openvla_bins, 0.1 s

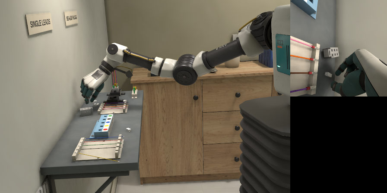R -236 17 1350, -34 80 49, -56 25 -79, 6, tips 15 32 125, 16 62 125, 7 44 74, -10 40 66, -21 39 59. Base. Camera 1267, -7 -96 -28

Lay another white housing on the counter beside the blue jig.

128 128 128 129 126 128 15 128 128 128 128 128 128 128 128 128 128 128 128 128 128 128 128 128 128
